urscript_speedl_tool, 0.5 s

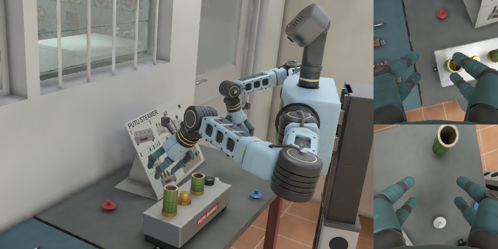R 270 669 1755, 31 95 9, 65 -15 -74, 60, tips 19 -38 131, 19 38 131, -19 38 131, -19 -38 131. L -30 549 1172, -41 82 40, 69 0 72, 47, tips 18 32 131, 19 -32 131, -19 -32 131, -19 32 131. Base. Camera 826, 2 33 94, 100 -7 0

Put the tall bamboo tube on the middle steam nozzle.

speedl(in_tool([0.129, 0.026, 0.073, -0.04, 0.19, 0.64]), a=5) # right
rq_move(117) # right
set_thumb([0.000, 0.000, 0.000]) # right
set_index([0.000, 0.000, 0.000]) # right
set_middle([0.000, 0.000, 0.000]) # right
set_ring([0.000, 0.000, 0.000]) # right
speedl(in_tool([0.000, 0.001, 0.000, 0.00, 0.00, 0.00]), a=5) # left
rq_move(145) # left
set_thumb([0.000, 0.000, 0.000]) # left
set_index([0.000, 0.000, 0.000]) # left
set_middle([0.000, 0.000, 0.000]) # left
set_ring([0.000, 0.000, 0.000]) # left
set_base([0.000, 0.000, 0.000])
